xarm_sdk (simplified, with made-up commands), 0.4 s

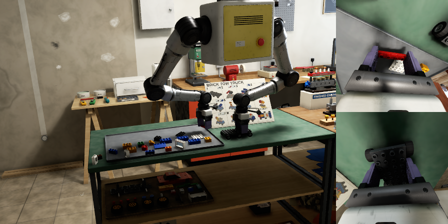R 147 -138 857, 0 0 -100, -98 19 0, 63. L 289 24 871, 0 0 -100, -100 -10 0, 63. Camera -1247 892 1436, 89 -37 -26, -40 -92 -6
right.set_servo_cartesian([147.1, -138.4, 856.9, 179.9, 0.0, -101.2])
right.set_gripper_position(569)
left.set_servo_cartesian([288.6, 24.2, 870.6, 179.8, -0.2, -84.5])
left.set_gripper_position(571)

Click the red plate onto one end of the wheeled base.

right.set_servo_cartesian([146.9, -138.7, 856.9, 179.9, 0.0, -101.2])
right.set_gripper_position(480)
left.set_servo_cartesian([212.3, -13.3, 884.4, 179.9, -0.3, -95.1])
left.set_gripper_position(482)
